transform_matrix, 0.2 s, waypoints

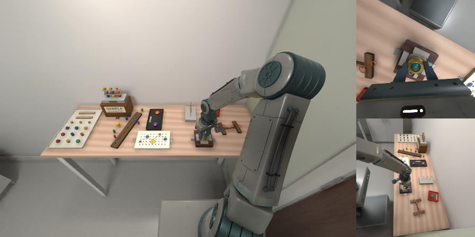R 501 2 48, 0 0 -100, -51 86 0, 43. Head 0 46. Camera 4 150 696, 70 0 -72, 0 -100 0
matrix: -0.862 -0.507 0.002 0.501 -0.507 0.862 -0.001 0.002 -0.001 -0.002 -1.000 0.048; gripper: 0.043
head: -0.002 0.798

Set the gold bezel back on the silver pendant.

matrix: -0.999 -0.043 0.003 0.501 -0.043 0.999 0.006 0.001 -0.003 0.006 -1.000 0.046; gripper: 0.029
head: -0.003 0.798
